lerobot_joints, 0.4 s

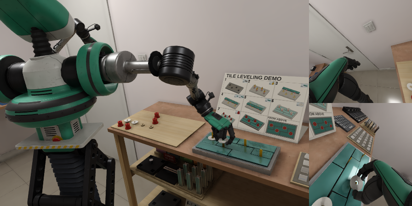R joints 83 117 -118 112 -136 78 -46, 134 -641 922, 2 -5 -100, -53 -85 3, 34, tips 16 18 124, 24 69 126, 6 65 125, -10 43 56, -22 42 51. L joints 86 19 -50 87 48 -106 47, 548 61 1295, 0 0 -100, -100 0 0, 96, tips 15 12 123, 21 -106 124, 4 -106 125, -13 -107 122, -28 -104 102. Torso joints 375. Base. Camera -705 -555 1412, 92 21 -33, 18 -97 -13
{"right_j1.pos": 82.6, "right_j2.pos": 116.9, "right_j3.pos": -117.7, "right_j4.pos": 111.9, "right_j5.pos": -135.6, "right_j6.pos": 78.1, "right_j7.pos": -45.7, "right_grip.pos": 36, "right_thumb_x.pos": 15.8, "right_thumb_y.pos": 17.5, "right_thumb_z.pos": 124.0, "right_index_x.pos": 23.8, "right_index_y.pos": 68.8, "right_index_z.pos": 125.6, "right_middle_x.pos": 6.0, "right_middle_y.pos": 65.3, "right_middle_z.pos": 124.9, "right_ring_x.pos": -9.9, "right_ring_y.pos": 43.2, "right_ring_z.pos": 55.9, "right_little_x.pos": -22.0, "right_little_y.pos": 41.6, "right_little_z.pos": 50.7, "left_j1.pos": 86.0, "left_j2.pos": 19.3, "left_j3.pos": -49.9, "left_j4.pos": 87.3, "left_j5.pos": 47.6, "left_j6.pos": -106.0, "left_j7.pos": 47.2, "left_grip.pos": 100, "left_thumb_x.pos": 15.1, "left_thumb_y.pos": 12.0, "left_thumb_z.pos": 123.1, "left_index_x.pos": 21.1, "left_index_y.pos": -105.7, "left_index_z.pos": 124.2, "left_middle_x.pos": 4.0, "left_middle_y.pos": -106.2, "left_middle_z.pos": 125.3, "left_ring_x.pos": -12.5, "left_ring_y.pos": -106.9, "left_ring_z.pos": 121.5, "left_little_x.pos": -28.1, "left_little_y.pos": -104.4, "left_little_z.pos": 102.2, "t1.pos": 374.7, "forward.pos": 0.0, "left.pos": 0.0, "turn_left.pos": 0.0}

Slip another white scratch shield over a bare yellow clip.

{"right_j1.pos": 82.0, "right_j2.pos": 114.5, "right_j3.pos": -120.4, "right_j4.pos": 109.9, "right_j5.pos": -136.0, "right_j6.pos": 75.6, "right_j7.pos": -43.1, "right_grip.pos": 20, "right_thumb_x.pos": 16.2, "right_thumb_y.pos": 24.5, "right_thumb_z.pos": 123.0, "right_index_x.pos": 22.9, "right_index_y.pos": 62.7, "right_index_z.pos": 124.4, "right_middle_x.pos": 6.0, "right_middle_y.pos": 63.9, "right_middle_z.pos": 124.5, "right_ring_x.pos": -10.0, "right_ring_y.pos": 43.3, "right_ring_z.pos": 55.8, "right_little_x.pos": -21.1, "right_little_y.pos": 40.8, "right_little_z.pos": 51.1, "left_j1.pos": 86.0, "left_j2.pos": 19.3, "left_j3.pos": -49.9, "left_j4.pos": 87.3, "left_j5.pos": 47.6, "left_j6.pos": -106.1, "left_j7.pos": 47.3, "left_grip.pos": 100, "left_thumb_x.pos": 15.1, "left_thumb_y.pos": 12.0, "left_thumb_z.pos": 123.1, "left_index_x.pos": 21.1, "left_index_y.pos": -105.7, "left_index_z.pos": 124.2, "left_middle_x.pos": 4.0, "left_middle_y.pos": -106.2, "left_middle_z.pos": 125.3, "left_ring_x.pos": -12.5, "left_ring_y.pos": -106.9, "left_ring_z.pos": 121.5, "left_little_x.pos": -28.1, "left_little_y.pos": -104.4, "left_little_z.pos": 102.2, "t1.pos": 374.7, "forward.pos": 0.2, "left.pos": 0.1, "turn_left.pos": 0.0}
